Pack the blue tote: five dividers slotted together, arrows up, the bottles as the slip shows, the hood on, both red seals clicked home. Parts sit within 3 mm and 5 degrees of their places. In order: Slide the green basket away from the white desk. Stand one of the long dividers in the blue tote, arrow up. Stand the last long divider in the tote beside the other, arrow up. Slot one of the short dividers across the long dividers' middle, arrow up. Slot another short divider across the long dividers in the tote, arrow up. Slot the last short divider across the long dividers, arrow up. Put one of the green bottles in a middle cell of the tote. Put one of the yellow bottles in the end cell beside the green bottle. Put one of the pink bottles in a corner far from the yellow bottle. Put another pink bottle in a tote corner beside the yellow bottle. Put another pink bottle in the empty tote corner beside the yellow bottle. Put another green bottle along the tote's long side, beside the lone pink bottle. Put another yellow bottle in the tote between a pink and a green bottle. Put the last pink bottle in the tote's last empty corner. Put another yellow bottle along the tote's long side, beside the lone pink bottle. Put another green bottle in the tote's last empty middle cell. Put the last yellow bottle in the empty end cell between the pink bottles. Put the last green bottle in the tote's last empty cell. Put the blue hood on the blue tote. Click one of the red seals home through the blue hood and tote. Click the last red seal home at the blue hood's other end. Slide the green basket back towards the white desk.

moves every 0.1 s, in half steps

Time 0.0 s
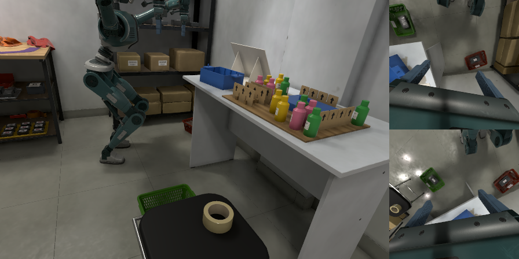C525 R456522612500600499495501600110e394481572 L489530704499600500495500600110e447485766

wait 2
R501502497500502500500
R503506496500508500500
R504508494500514500500
R503512492500518500500e501512493
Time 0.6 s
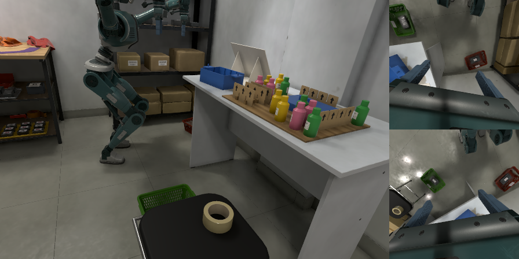C525 R457523611500600499500501600110e394481572 L489530704499600500495500600110e447485766

R504516487500522500500e502518490
R505522484500528500500e503520489
R507524483500532500500e502520490
R506528481498536501500e503522489
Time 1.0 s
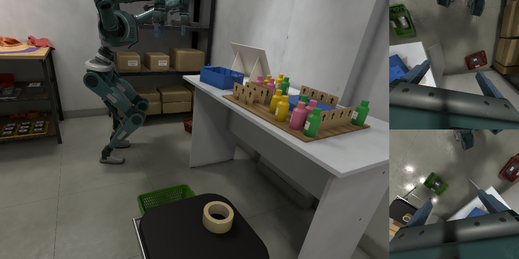C525 R458527608500600499519501598110e394485570 L489530704499600500495500600110e447485766

R507532478498542501500e503526487
R506536477498548501500e502528486
R506540477499550498500e500532487
R506542477497554499500e500534487
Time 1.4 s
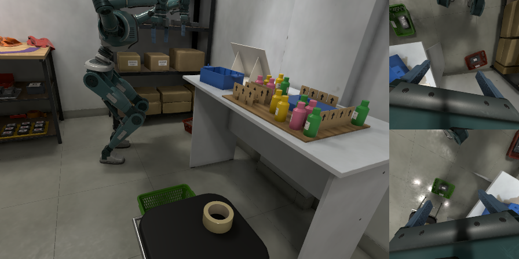C525 R459535603500600498551502586110e395491567 L489530704499600500495500600110e447485766

R505546475498558501500e502538486
R505550475498560501500e502540486
R503554476498562501500e500542487
R502558477497566499500e498544487
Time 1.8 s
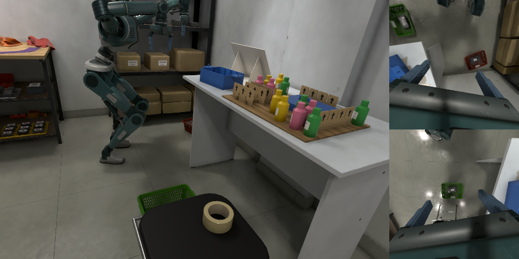C525 R460545598498600498582503557110e395499565 L489530704499600500495500600110e447485766

R500560478497570499500e496546488
R498562479497572499500e497548490
R499564480496572500500e497552490
R498566483496574500500
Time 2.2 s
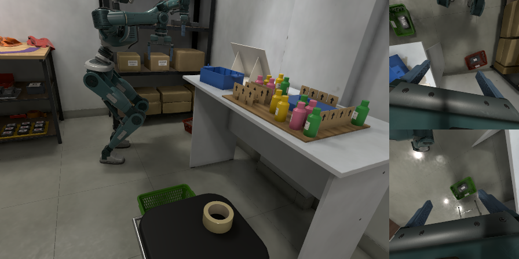C525 R460558593497600496600503509110e394510562 L489530704499600500495500600110e447485766

R496568484496576497500
R495568487496578497500
R495568491496578497500
R495568491495578496500
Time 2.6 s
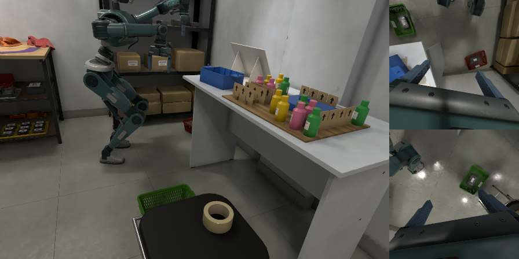C525 R459573591497600495589501455110e393520561 L489530704499600500495500600110e447485766

R495568494495576496500
R494568496497576495500
R494568501497576495500e487552505
R491566505497576495500e488556508
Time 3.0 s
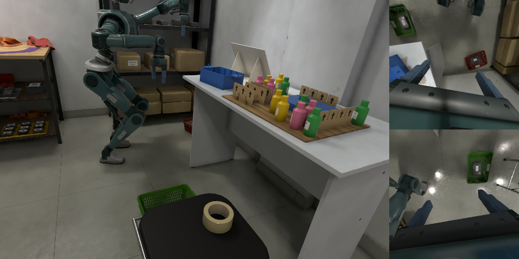C525 R458587590498600495552497414110e391533562 L489530704499600500495500600110e447485766

R489564505497574495500e488554511
R491562509497572495500e485550510
R490564512499570494500e487550514
R493566513501570493500e484554517
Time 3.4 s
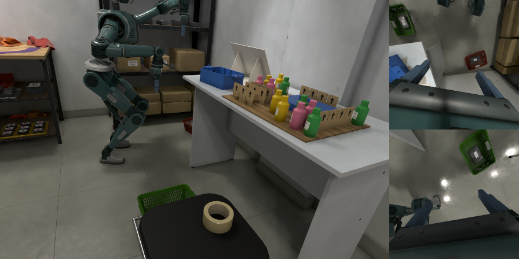C525 R456599591499600494508494400110e388543564 L489530704499600500495500600110e447485766

R495576516504570491500
R501592520509570491500
R504608521515562490500
R506614521517550489500
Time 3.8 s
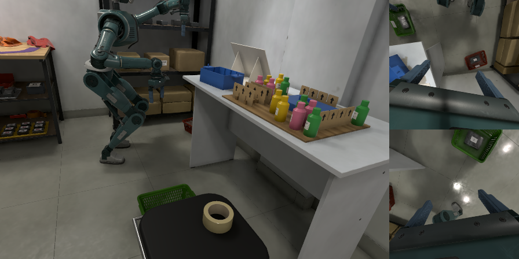C525 R456620595504600500454502411110e383558570 L489530704499600500495500600110e447485766

R505612522514540488500
R503604523512532489500
R496598527512526492500
R491588527510522493500
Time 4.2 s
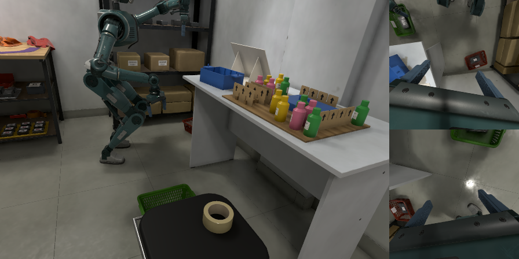C525 R456642601512599508434514426110e378571580 L489530704499600500495500600110e447485766

R488580529508520494500
R487570527507516496500
R487560527507514496500
R490548523505510497500
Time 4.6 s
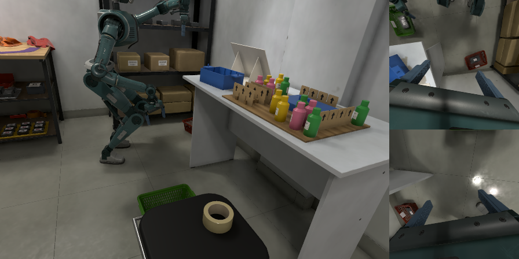C525 R454657606516598513426520436110e375578587 L489530704499600500495500600110e447485766

R488538520504508498500
R492526515502506499500
R492518511502504499500
R497508504
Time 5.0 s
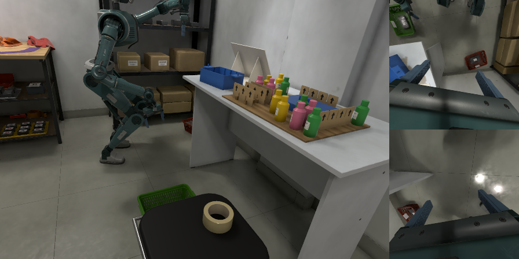C525 R452664610518597514423522440110e373581591 L489530704499600500495500600110e447485766

hold
hold
hold
B500497499
B500494498
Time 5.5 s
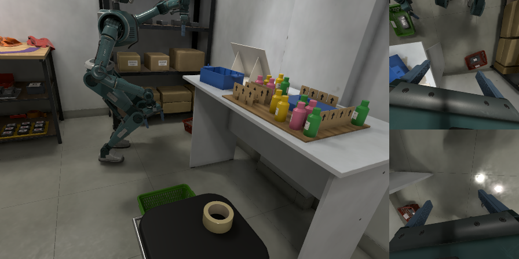C525 R452664610518597514423522440110e373581591 L489530704499600500495500600110e447485765

R500502500 B500491497
B500488496
B500484494
B500481493
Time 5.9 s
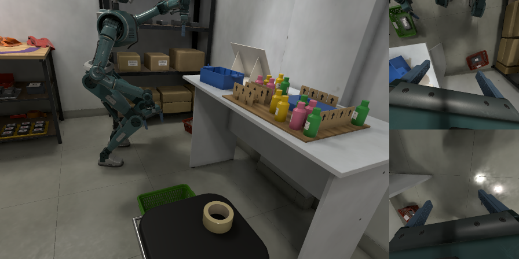C525 R451664604518597514423522441110e372581586 L489530698499600500497500600110e448485760

B500478493
B500476492
B500473491
R500500500 B499471489
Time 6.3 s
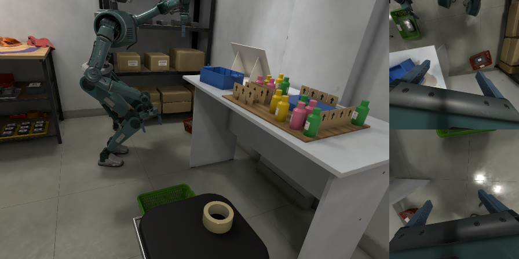C525 R449664594518597513421522442110e370581576 L489530687499600500499500600110e450485748

B499468489
B499467488
B500465488
B500463487
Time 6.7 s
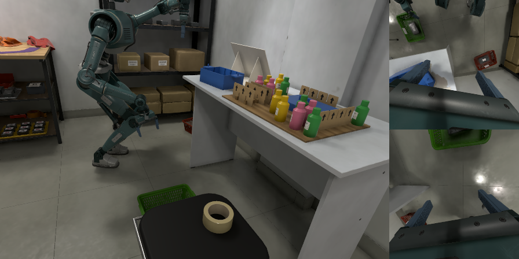C525 R446664575519597513419523445110e366581562 L489530667499600500502500600110e452485731

B500461487
B499461486
B499460486
B499460486
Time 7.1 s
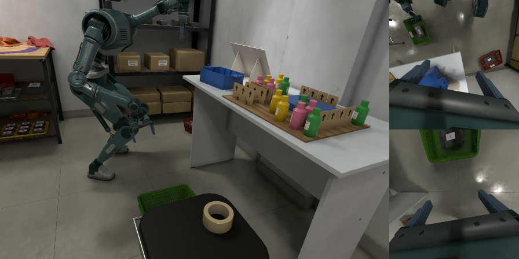C525 R441664556519597512417523449110e361581546 L488530646499600500506500600110e454485711

B500459486
B500459486
B500459486
B499460486
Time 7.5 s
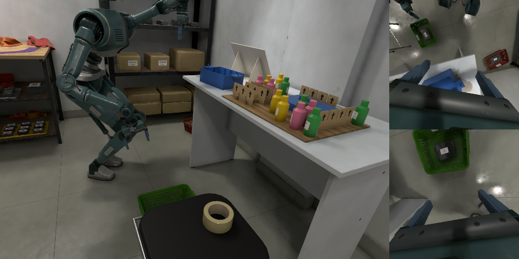C525 R436664536520597511415523452110e356581529 L487530623499600500510500599110e455485691

B499461486
B499462487
B500463487
B500465488
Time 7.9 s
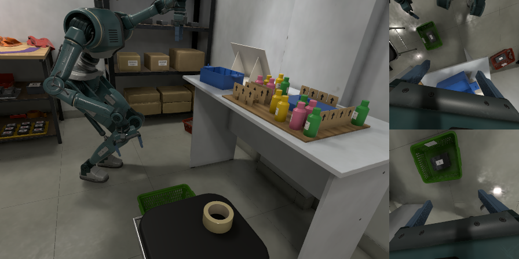C525 R430664517520597510413523455110e349581514 L484530603499600500514500599110e455485671

B500467488
B499469489
B500471490
B500473491
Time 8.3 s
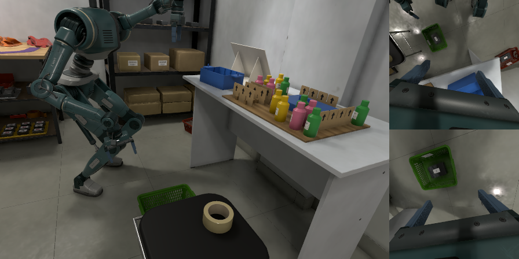C525 R425664502520597510412523458110e344581501 L482530586499600500518500598110e455485655

B500476492
B499479493
B500482494
B500485495
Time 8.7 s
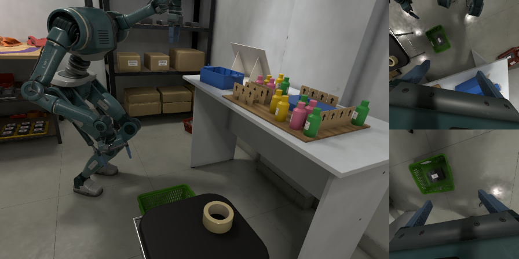C525 R421664492521597509411523460110e340581493 L479530574499600500520500598110e454485644

B500488496
B500491497
B500494498
hold
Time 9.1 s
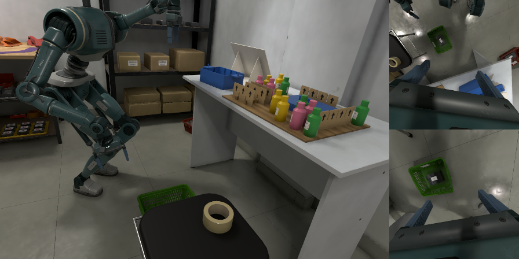C525 R419664487521597509411523461110e338581489 L479530569499600500521500598110e454485639

hold
hold
hold
hold
R500502500 L500502500
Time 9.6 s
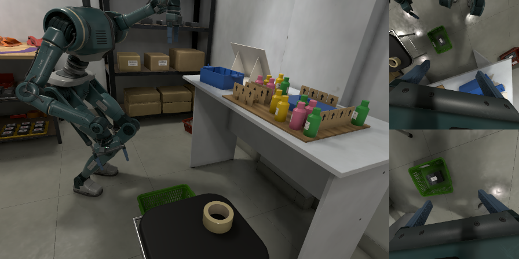C525 R419664487521597509411522461110e338581489 L478530569499600500521500598110e454485639

R500508500e500508500 L500508500e500508500
R500518500e500520500 L500520500e500520500
R500530500e500530500 L500530500e500530500
R500538500e500538500 L500538500e500538500
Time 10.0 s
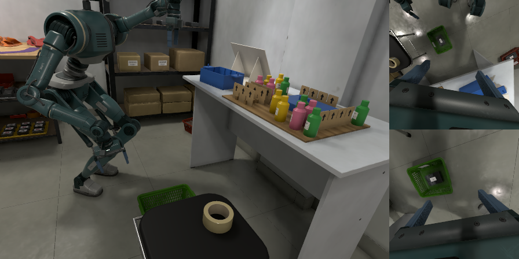C525 R419669487520597509411522461110e338585489 L478535569499600500521500598110e454489639

R500546500e501544502 L500546500e500544500
R500554500e504548503 L500554500e503548501
R500552500e504546503 L500552500e503546501
R500544500e501542502 L500546500e500544500
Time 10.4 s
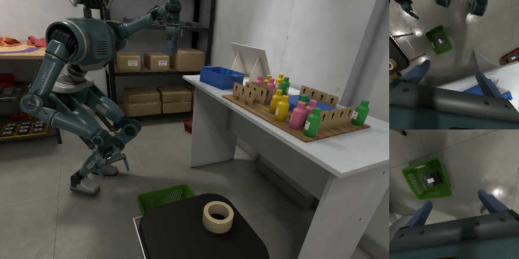C525 R419680487521597509411523461110e339594489 L478546569499600500521500598110e454499639

R500542500e500542500 L500540500e500542500
R500542500e500542500 L500542500e500542500
R500540500e499542498 L500540500e500542500
R500542500e499542498 L500542500e500542500
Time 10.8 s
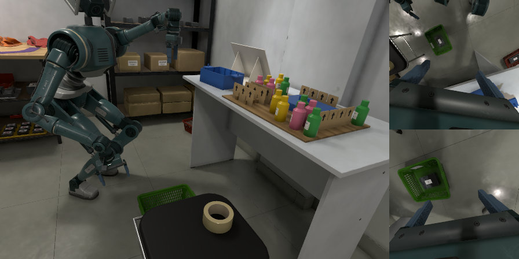C525 R419688487521597509411523461110e339603489 L478554569499600500521500598110e454507639

R500542500e499542498 L500540500e500542500
R500544500e500542500 L500542500e500542500
R500540500e500542500 L500542500e500542500
R500544500e500542500 L500544500e500542500
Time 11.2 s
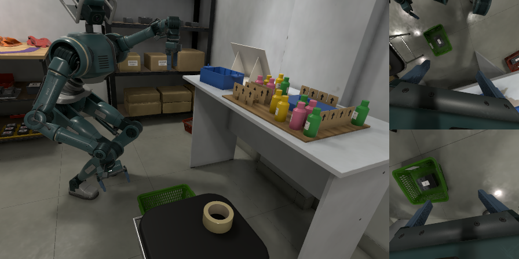C525 R419696487521597509411523461110e339612489 L478562569499600500521500598110e454516639

R500542500e498542501 L500542500e500542500
R500542500e500542500 L500542500e500542500
R498538501e497542499 L500540500e500542500
R500544500e500544500 L500544500e500544500
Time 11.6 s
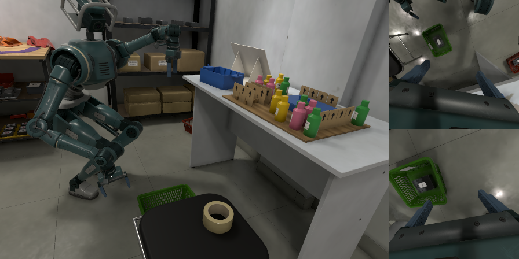C525 R419706487521597509411522461110e339621489 L478572569499600500521500598110e454525639

R500544500e500544500 L500542500e500544500
R500544500e500544500 L500544500e500544500
R500542500e500542500 L500542500e500542500
R500540500e500542500 L500540500e500540500
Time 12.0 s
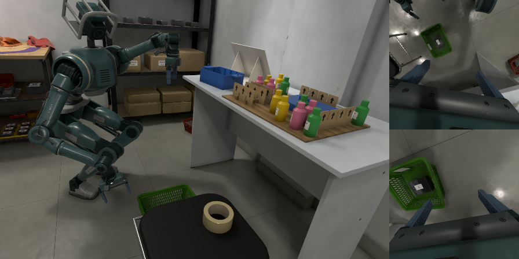C525 R419715487521597509411522461110e339630489 L478581569499600500521500598110e454534639

R500540500e500542500 L500540500e500542500
R500542500e499542498 L500542500e499542498
R500538500e498542496 L500538500e499540498
R500528500e495536496 L500528500e496534497
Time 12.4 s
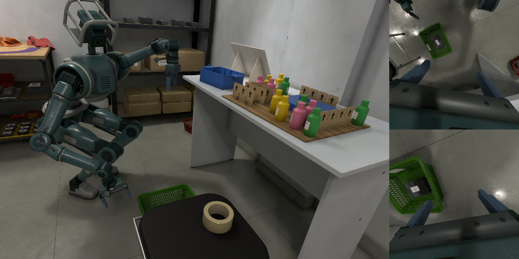C525 R419723487520597509411522461110e339639489 L478589569499600500521500598110e454543639

R500516500e496524497 L500516500e499522498
hold
L500502500
R500502500
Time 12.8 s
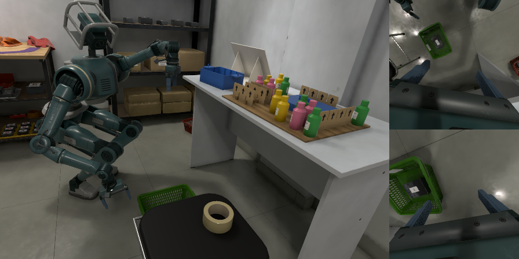C525 R419724487521597509411522461110e338642489 L478591569499600500521500598110e454546639

hold
R500502500
R504504503500500500460
R527514513500500500460
R552526527500500500460
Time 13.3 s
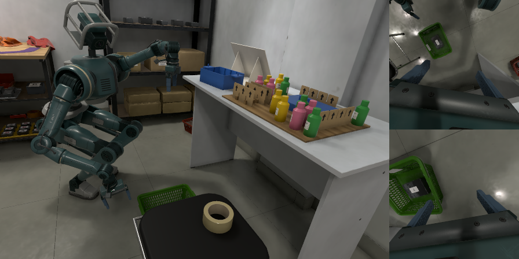C525 R421726488521597509411523461099e340643490 L478591569499600500521500598110e454546639

R567534535500500500465
R573538537
R573542537500498500500
R567544535
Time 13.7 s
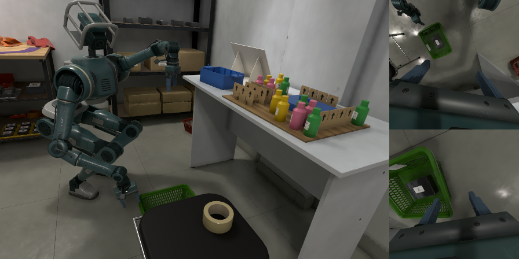C525 R436734496520597509411522461064e355650496 L478591569499600500521500598110e454546639

R552546527
R537546519
R523546513
R515542508
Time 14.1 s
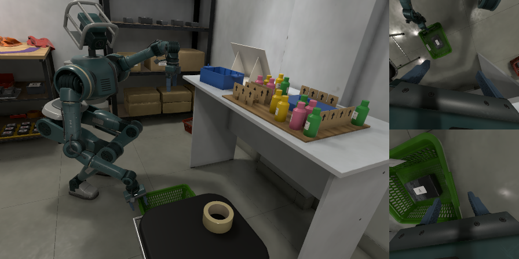C525 R445743500520597509411522460064e368653503 L478591569499600500521500598110e454546639

R506528504
hold
hold
hold
R500500500
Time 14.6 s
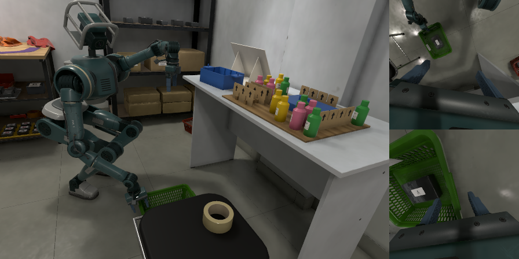C525 R445747501521597509411523460064e370653504 L478591569499600500521500598110e454546639

R500504500
R503510501
R504512503
R504512503
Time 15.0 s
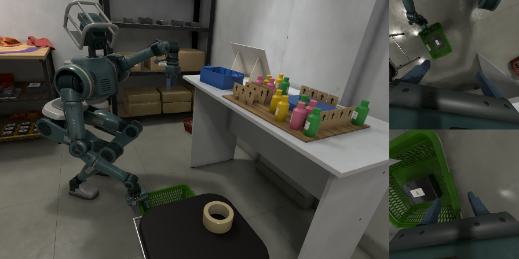C525 R446749501521597509411523460064e372653505 L478591569499600500521500598110e454546639

R503512501
R503512501
R503512501
R503512501
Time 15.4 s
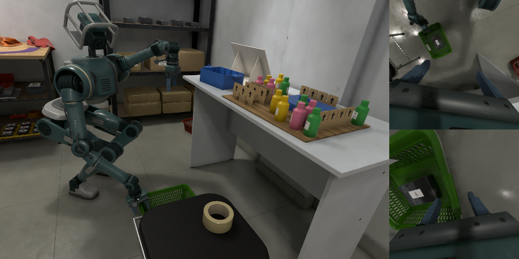C525 R446751501521597509411523460064e374653506 L478591569499600500521500598110e454546639

R501512502
R501512502
R503512501
R503510501
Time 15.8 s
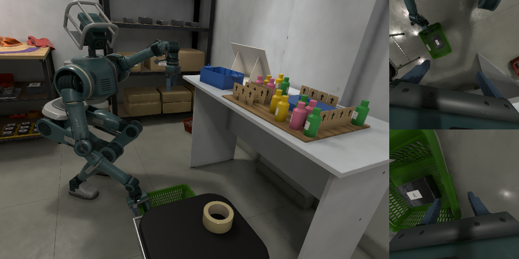C525 R447754501521597509411523460064e377653507 L478591569499600500521500598110e454546639

R503510501
R503512501
R504512503
R504512503
